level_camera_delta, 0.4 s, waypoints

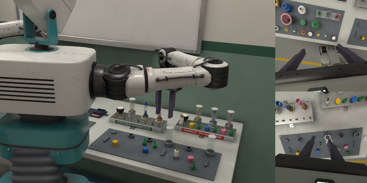R 131 530 1201, 0 100 1, 80 0 -60, 52. L -405 428 1228, 0 100 0, 100 0 -9, 128. Base. Camera 1435, 1 34 94, 100 -3 0

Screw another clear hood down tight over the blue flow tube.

R523519464499477500500 L500500500500500500500 B500500500
